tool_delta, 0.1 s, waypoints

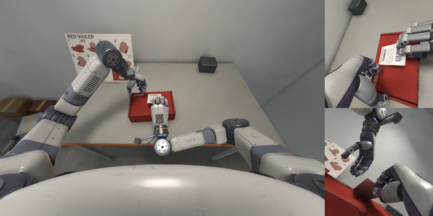R -34 444 334, -8 40 91, -4 -91 40, 1, tips 22 45 123, 21 57 123, 4 64 125, -13 65 121, -28 67 110. L -133 422 377, -16 96 -23, -69 -28 -67, 60, tips 15 -9 124, 21 -84 125, 4 -85 125, -13 -85 121, -27 -86 109. Base. Head 0 56. Camera 1346, 0 83 56, 100 0 0

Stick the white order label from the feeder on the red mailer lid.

R501477500501499501499t501504499i500495498m500501500r500500500l500500500 L501500500501501500499t500500500i500501500m500500500r500500500 B500500500 E495500
